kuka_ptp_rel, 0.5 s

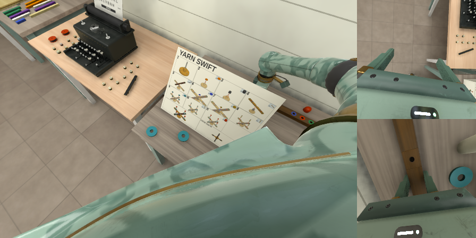R joints 44 61 -70 56 98 -82 -11, 354 -592 16, -21 -13 -97, -52 86 0, 35. L joints 68 81 -59 132 94 -104 -77, 419 383 333, 47 18 -86, 35 -94 -1, 110. Torso joints 420. Base. Camera 99 -25 638, 43 -18 -89, -39 -92 0

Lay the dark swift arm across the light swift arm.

R: PTP_REL {A1 1.15, A2 3.53, A3 0.41, A4 5.74, A5 1.33, A6 -3.49, A7 3.41}
R: GRIP(25.3)
L: PTP_REL {A1 -0.04, A2 0.14, A3 0.01, A4 0.07, A5 -0.05, A6 0.15, A7 -0.07}
